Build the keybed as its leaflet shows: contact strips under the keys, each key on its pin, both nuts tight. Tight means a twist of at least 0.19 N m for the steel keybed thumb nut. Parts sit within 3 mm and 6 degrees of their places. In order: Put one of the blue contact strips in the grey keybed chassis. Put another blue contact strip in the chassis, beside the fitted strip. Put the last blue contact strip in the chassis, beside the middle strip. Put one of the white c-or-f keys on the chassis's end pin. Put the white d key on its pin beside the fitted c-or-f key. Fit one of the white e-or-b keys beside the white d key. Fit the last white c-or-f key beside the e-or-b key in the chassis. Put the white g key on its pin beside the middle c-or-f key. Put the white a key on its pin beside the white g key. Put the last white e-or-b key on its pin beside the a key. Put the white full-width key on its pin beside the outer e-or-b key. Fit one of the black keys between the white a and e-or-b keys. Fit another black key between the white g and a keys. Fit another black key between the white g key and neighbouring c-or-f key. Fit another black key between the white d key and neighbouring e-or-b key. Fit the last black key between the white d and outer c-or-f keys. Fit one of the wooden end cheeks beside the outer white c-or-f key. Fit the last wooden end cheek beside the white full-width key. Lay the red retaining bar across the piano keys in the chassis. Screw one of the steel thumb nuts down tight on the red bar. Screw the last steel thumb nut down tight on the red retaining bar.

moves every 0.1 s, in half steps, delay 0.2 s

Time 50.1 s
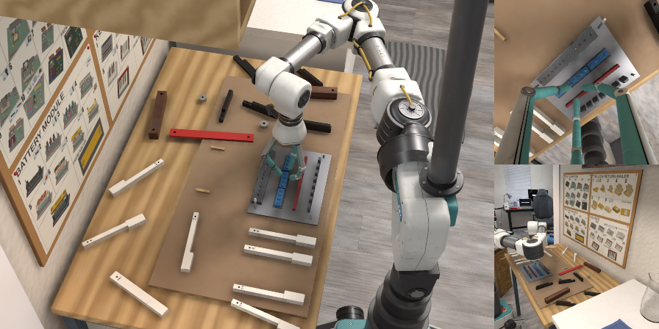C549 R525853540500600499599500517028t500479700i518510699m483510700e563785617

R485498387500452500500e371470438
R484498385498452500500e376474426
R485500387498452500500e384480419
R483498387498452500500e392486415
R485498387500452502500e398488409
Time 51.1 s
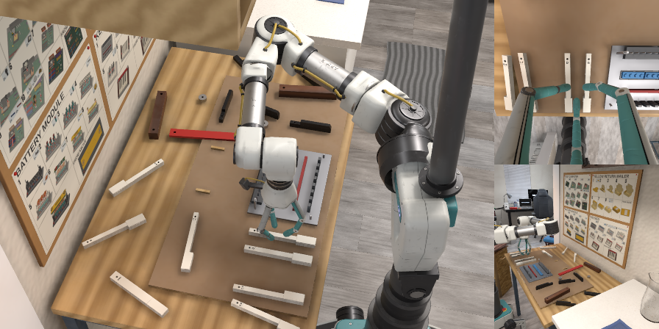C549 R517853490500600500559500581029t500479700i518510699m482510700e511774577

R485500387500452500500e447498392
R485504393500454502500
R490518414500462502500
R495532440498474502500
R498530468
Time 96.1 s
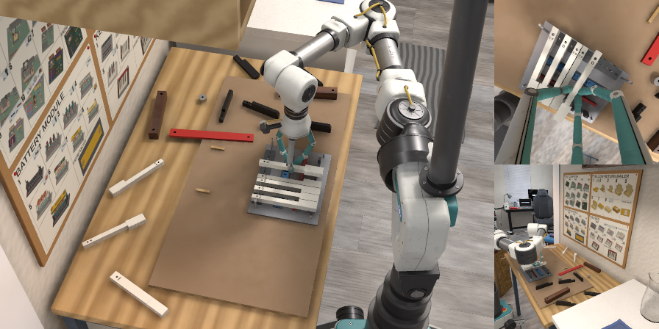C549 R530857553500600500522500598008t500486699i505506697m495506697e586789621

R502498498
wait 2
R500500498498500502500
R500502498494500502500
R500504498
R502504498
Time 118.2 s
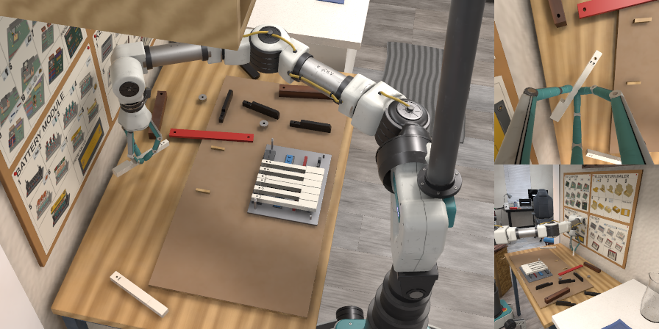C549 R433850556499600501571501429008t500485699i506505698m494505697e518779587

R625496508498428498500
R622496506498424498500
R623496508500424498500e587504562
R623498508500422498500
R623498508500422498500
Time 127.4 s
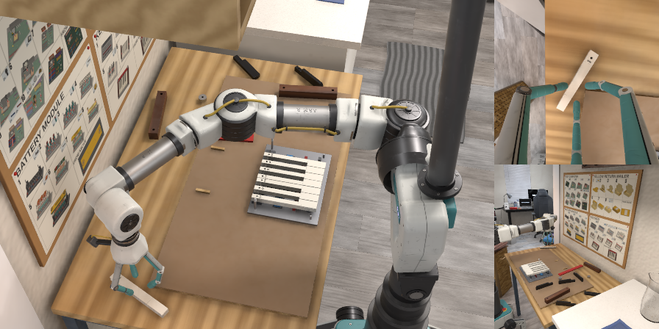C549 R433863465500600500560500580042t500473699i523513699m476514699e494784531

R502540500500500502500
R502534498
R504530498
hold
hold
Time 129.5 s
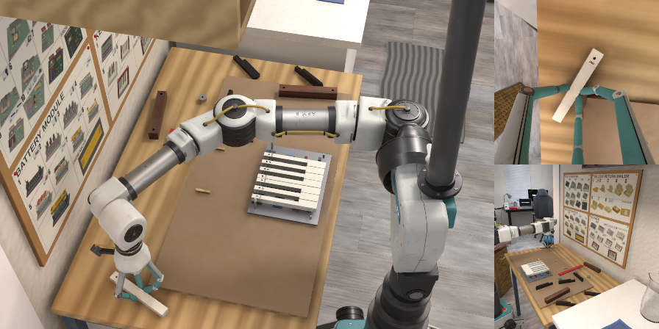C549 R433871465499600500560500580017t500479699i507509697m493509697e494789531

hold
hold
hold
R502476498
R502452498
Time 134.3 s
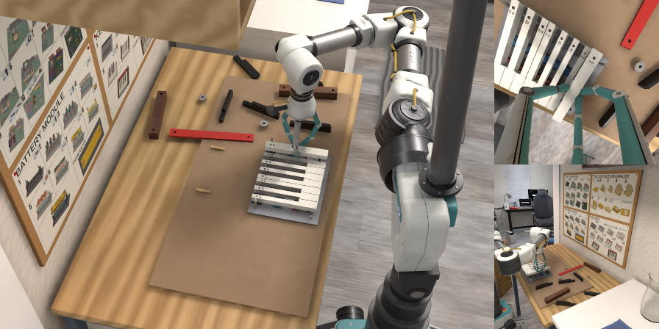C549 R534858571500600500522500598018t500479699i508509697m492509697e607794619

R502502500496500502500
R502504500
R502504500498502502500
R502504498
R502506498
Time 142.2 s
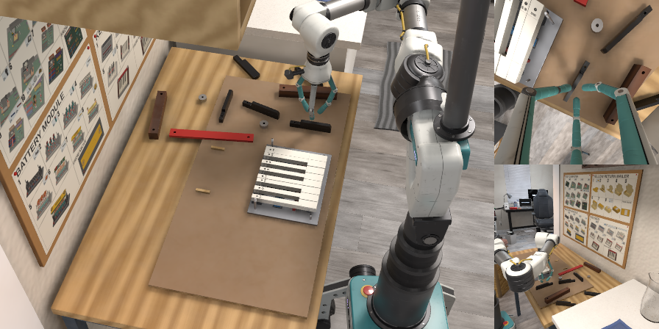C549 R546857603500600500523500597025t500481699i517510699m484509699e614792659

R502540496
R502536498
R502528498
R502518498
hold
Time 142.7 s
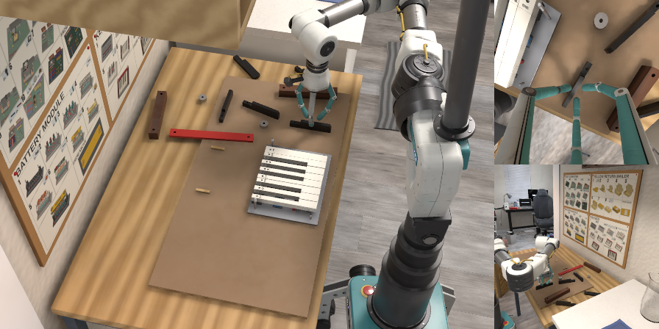C549 R546864603500600500522500597025t500481699i517510699m484509699e614792659

hold
Rt500503500i498499500m502499500
Rt500505500i493496500m504498500
Rt500505500i492495500m504498500
Rt500505500i496498500m504498500
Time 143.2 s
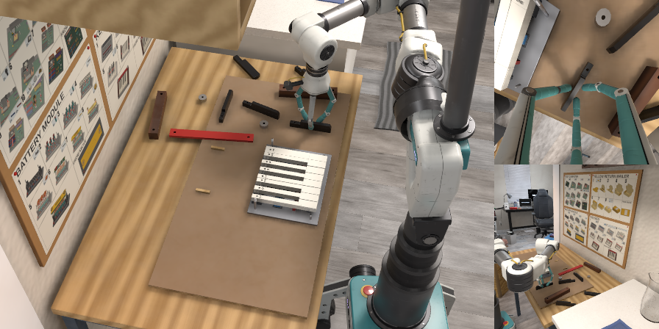C549 R546866603500600500523500597023t500483700i515509699m485509699e614792659

Rt500500499i500499500m504498500
Ri501500500m504497500
Rt500505499i495497499m503498499
Rt500510498i490494497m507495497
Rt500513496i486491494m512493494
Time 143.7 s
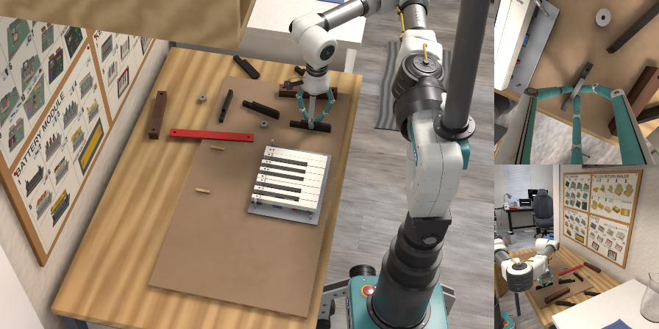C549 R546866603500600500522500597014t500485699i511507700m490506700e614792659

Rt500512496i489491495m512491495
R502494498t500513495i494491496m507492496
R502478498t500512496
R500458496m506491497
R498434490
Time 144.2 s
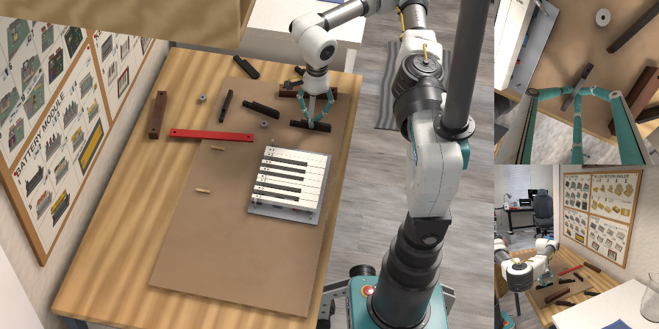C549 R546866603500600500523500597007t500487699i505506698m494506698e615792659

R493422478i495490497m505491497
R480426455
R465442430
R452466408
R445484395e351466487
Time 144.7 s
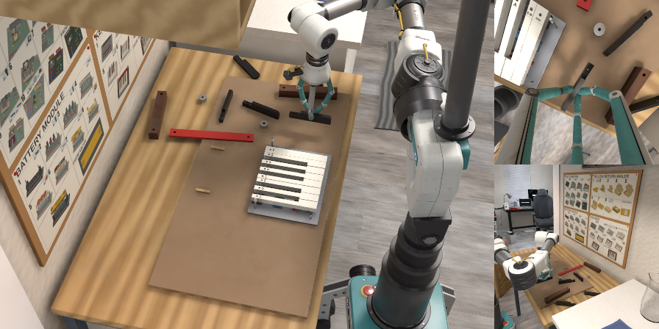C549 R543851597500600500522500597007t500487699i505506698m494506698e604789659

R445494389i496490497m504490497e349462475
R445498389e352462461
R445500391e359466451
R449506396t500513495i497490497
R462522422
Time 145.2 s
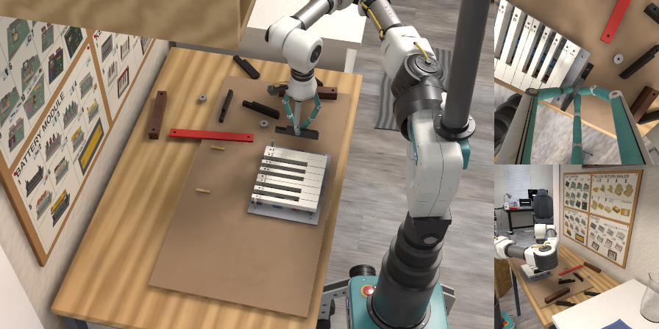C549 R532850577501600501522499597007t500487699i505506698m494505698e569781652

R478534451
R493530478
Ri498490498m503491498
hold
hold
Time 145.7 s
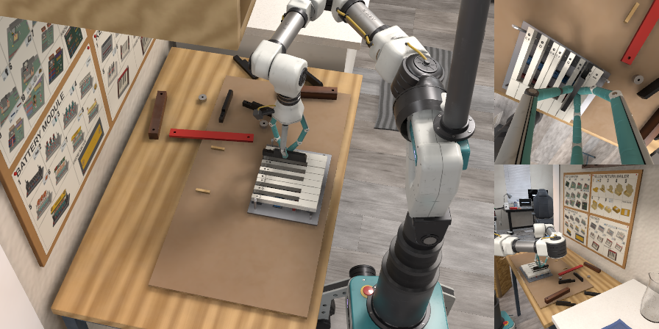C549 R525855564501600500523499597007t500486699i505505698m494505698e556781646

Rt500512496i490493495m508494496
hold
R500500498500500498500
R500502500500500494500
R500504500
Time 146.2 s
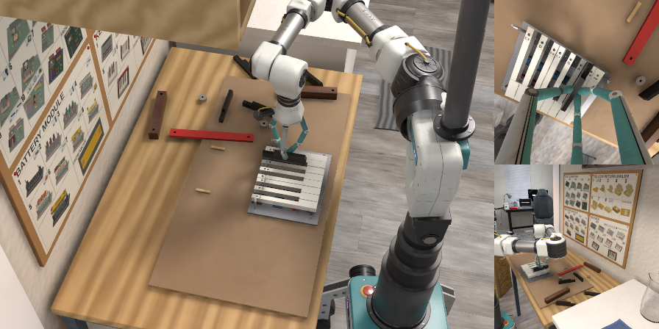C549 R525855564500600500523500597007t500486699i505506698m494506698e556781646

R502506500
R502506498i492491496m508493496
R502508498
R502506498
R502506498
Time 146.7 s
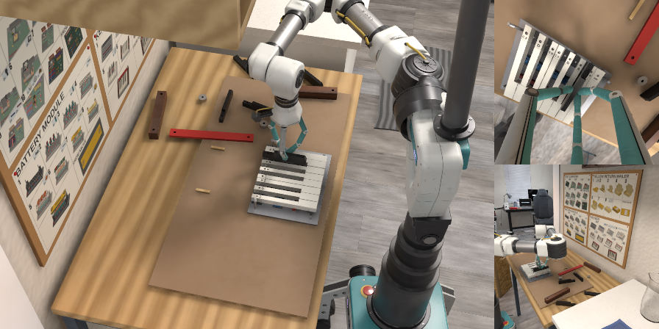C549 R525857564503600500523499597007t500486699i505506698m495506698e556781646

hold
hold
hold
R504502496502500504500
R506504496502500508500
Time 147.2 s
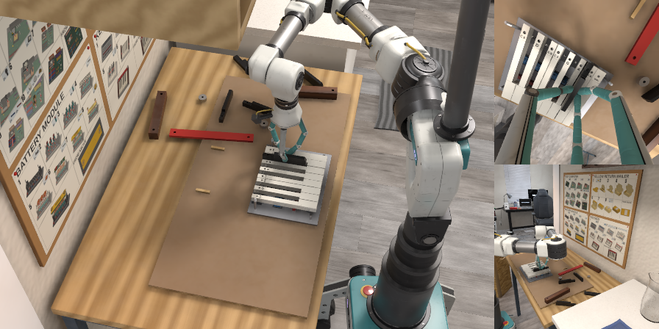C549 R525858564503600500523499597007t500486699i505506698m495506698e556782646

R506506496
R504506498
R502508498
R502508498
R502506498
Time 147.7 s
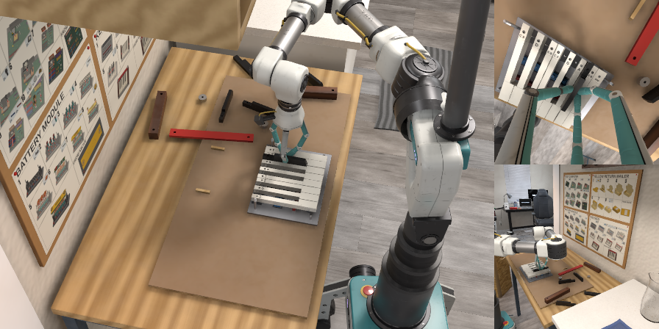C549 R526860564500600501523499597007t500486699i505506698m495506698e556782646

R502504498t500509497i495493497m505494497
Rt500503499i498498499m502498499
Rt500499500i501500500m499500500
Ri501500500m499500500
Rt500498500i502500500m498501500
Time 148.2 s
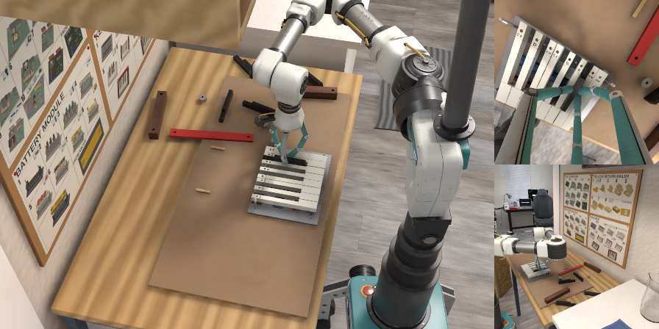C549 R526861564500600501523499597009t500486699i505506698m494506698e556783646

Rt500497500i502501500m498501500
Rt500496500i503501500m497501500
Rt500496500
hold
hold
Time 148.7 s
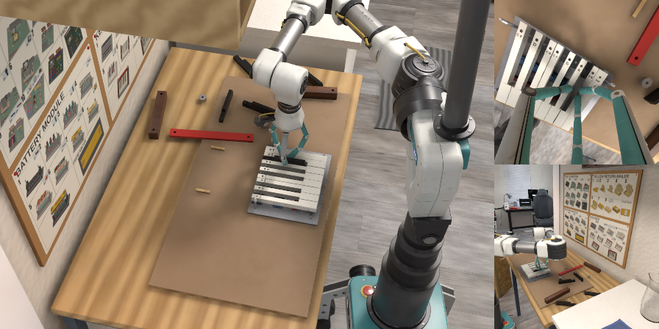C549 R526861564500600501523499597015t500482699i509508698m491508698e556783646

Rt500498501
hold
Rt500499501
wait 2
R500478502
R499458512500502500500t500498500i503502500m497502500
R490444541500506500500i506502501m495502501
R483450571500512500500t500501500i506501501m495501501
R475468599500516500500m496500501
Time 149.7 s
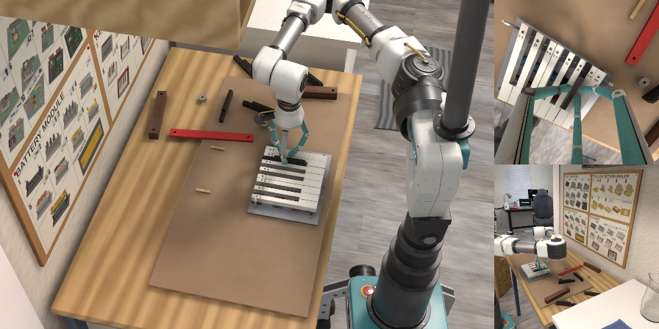C549 R525857565500600501523500597020t500479699i511509698m489509698e559782648

R470484616500518500500i502500500
R468494624500518500500
R468496626502518500500i501500500
R468498626502518500500
R468498626502518500500
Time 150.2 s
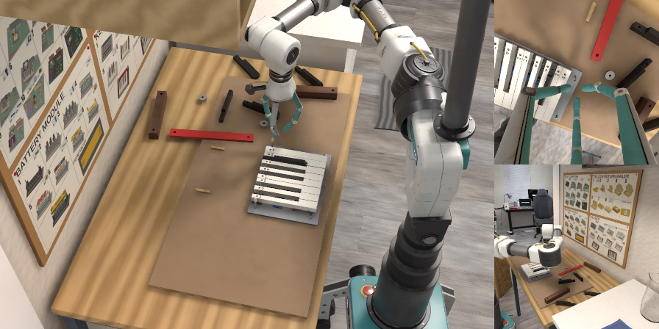C549 R519852587500600500534500594025t500481699i516509699m484509699e578784656

R466500624500518500500
R470502618500516500500
R476516591502512500500
R485528561502508502500
R493526528
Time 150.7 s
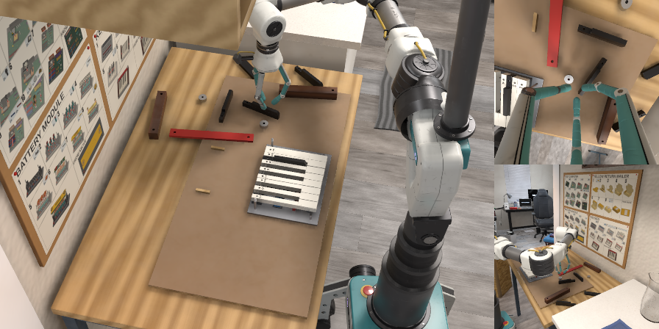C549 R511852614501600499546501589025t500481699i516509699m484509699e589787658

R498512510502502502500
hold
hold
hold
hold
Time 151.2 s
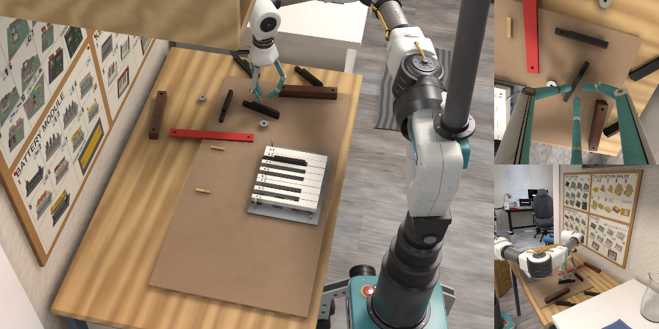C549 R510856620500600500549500587025t500481699i516509699m484509699e590787658

hold
R500498496
hold
hold
R502496498
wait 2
R502512496
R502526496
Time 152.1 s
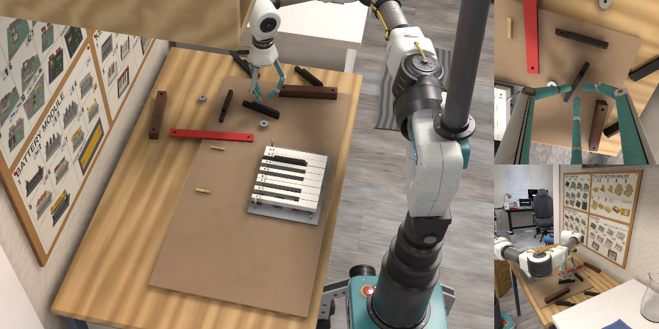C549 R510856620500600500549500587025t500481699i516509699m484509699e590787658

R504538496
R504540498
R504536498
R502528498
R502516498
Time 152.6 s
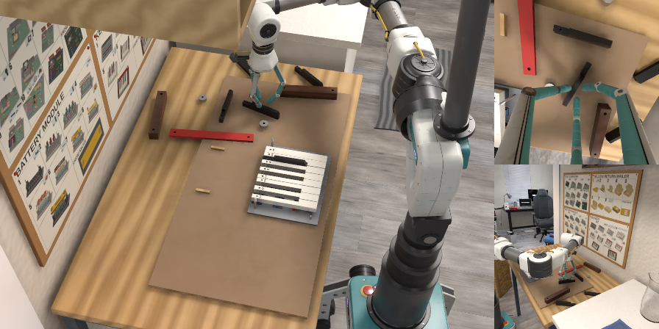C549 R510863620500600500549500587025t500481699i516509699m484509699e590788658

hold
R502500498
Rt500503500i499499500m501499500
Rt500508500i494496500m506496500
Rt500502500i498499500m502499500
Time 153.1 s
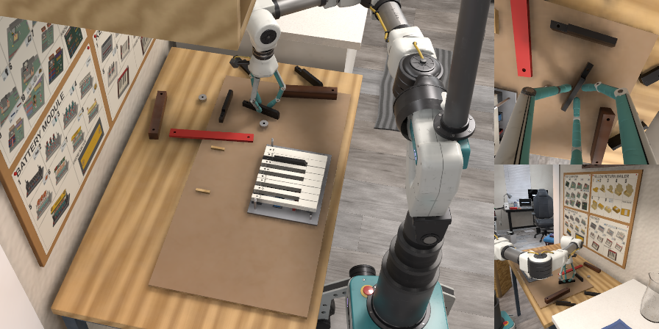C549 R510866620500600500549500587025t500481699i516509699m484509699e590789658

Rt500505498i492496498m508496498
Rt500509496i488493495m511493495
Rt500510496i488493495m512493495
Rt500510497i491493496m509493496
hold
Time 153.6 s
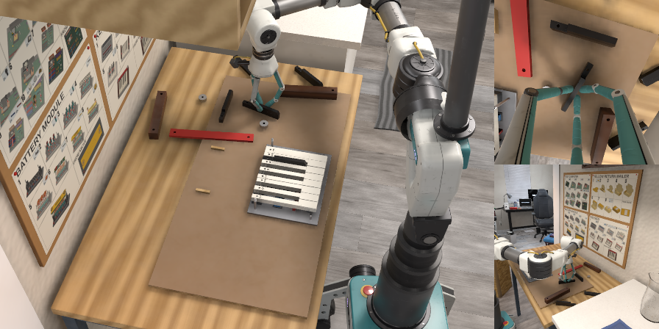C549 R510866620500600500549500587008t500486698i506506697m494506697e590789658

hold
R502474498
R502450496
R505424484
R508414466500496500500
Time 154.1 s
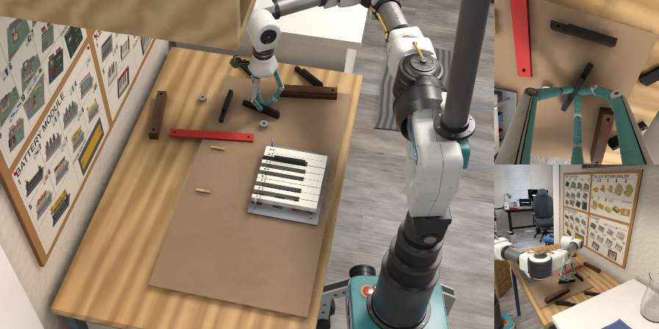C549 R510864620500600500549500587007t500487698i505506697m495506697e590788658

R515426433500492500500
R521448403500488500500
R528474379500484500500
R532488368500482500500
R532496364500482498500e431488483
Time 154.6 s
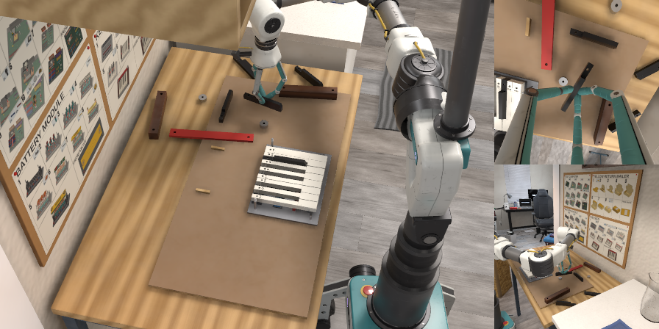C549 R512850608499600500544500590007t500487698i505506697m495506697e585786657

R531498362500482498500
R531498362500484498500
R531498362500484500500
R534500364498484500500
R532504370498484500500
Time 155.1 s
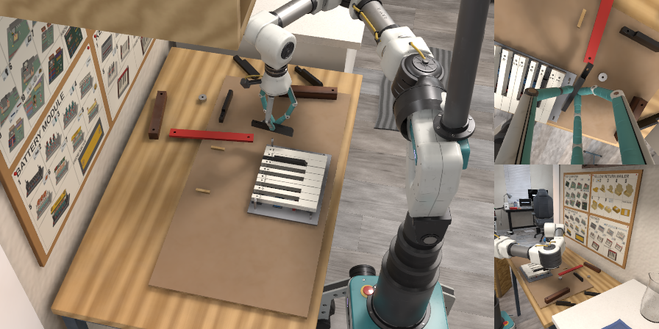C549 R519850580500600501532499595007t500487698i505506697m495506697e565784651

R525520401498486500500e426498456
R517534433
R509530470
R505518488498498500500
hold
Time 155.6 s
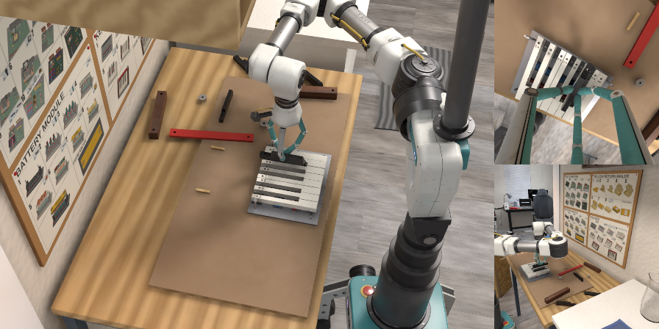C549 R524854558500600501523499597007t500487698i505506697m495506697e549783641

hold
hold
R500500498498500496500
R498502498496500494500
R498504498498500494500
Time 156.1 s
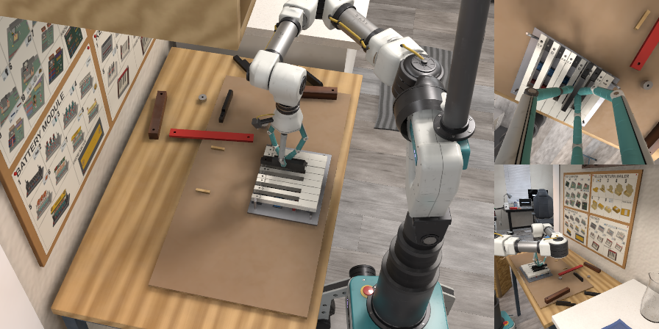C549 R524855557500600500522500597007t500487698i505506697m495506697e549784642

R500504498
R502506498
R502508498
R502508498
R502506498
